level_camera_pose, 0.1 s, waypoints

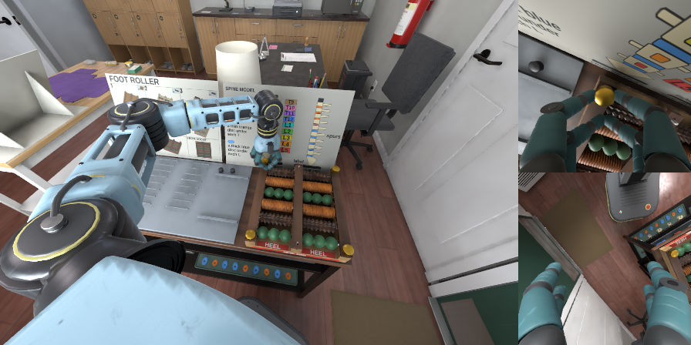R 396 283 -23, 0 100 0, -74 0 67, 112, tips 19 -66 131, 19 66 131, -19 66 131, -19 -66 131. L 25 476 457, 1 100 -1, 97 -1 25, 19, tips 18 18 130, 19 -17 130, -19 -5 126, -19 5 126. Base. Head 33 49. Camera 547, 0 75 66, 100 0 0
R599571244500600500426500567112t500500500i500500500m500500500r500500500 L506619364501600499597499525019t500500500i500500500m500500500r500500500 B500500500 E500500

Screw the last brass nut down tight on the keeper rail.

R599571244500600500425500567112 L503619364500600500593500463004t500481492i500528486m500515491r500485492 B500501500 E499500
